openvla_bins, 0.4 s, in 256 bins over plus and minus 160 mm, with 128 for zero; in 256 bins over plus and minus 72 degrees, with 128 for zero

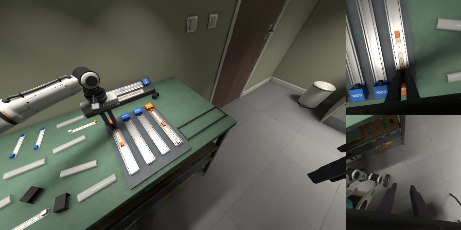R 400 163 324, 0 69 72, 100 -6 6, 38. L -285 58 592, 0 70 72, -82 41 -39, 11. Base. Head 0 46. Camera 499, 0 -70 -72

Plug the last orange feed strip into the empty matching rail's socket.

128 128 128 128 128 128 76 126 126 130 129 127 128 0 128 128 128 128 128
